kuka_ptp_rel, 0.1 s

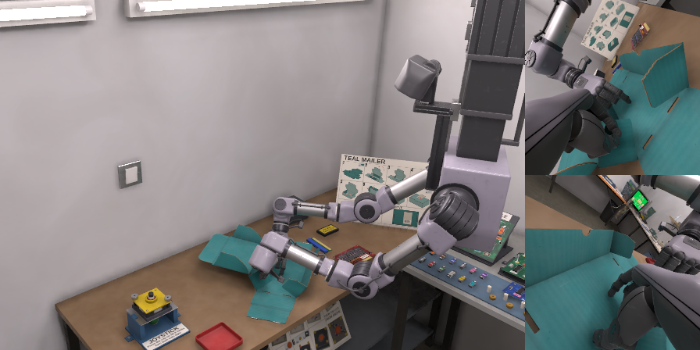R joints 48 -13 42 30 -90 -103, 600 -36 18, 13 7 -99, -34 94 2, 38, tips 18 9 124, 23 80 125, 5 43 74, -11 40 66, -27 38 59. L joints 33 -4 74 45 -87 -94, 618 86 59, 36 -21 -91, 10 98 -18, 0, tips 13 -42 123, 21 -50 125, 5 -44 68, -12 -41 60, -27 -39 55. Torso joints 539. Base. Camera 120 1523 1119, 31 -86 -40, -94 -34 2

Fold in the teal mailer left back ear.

R: GRIP(22.3)
R: SET_thumb({thumb_x -1.3, thumb_y -0.5, thumb_z 0.0})
L: PTP_REL {A1 2.40, A2 -0.09, A3 -4.85, A4 1.21, A5 0.93, A6 -3.02}
L: GRIP(0.5)
